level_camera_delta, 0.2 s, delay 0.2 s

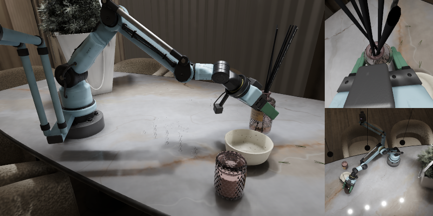R 314 288 616, 74 64 20, 26 0 -97, 69. Camera 1141, -2 40 92, 100 4 0

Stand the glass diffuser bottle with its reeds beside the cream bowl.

R500518501500500500481
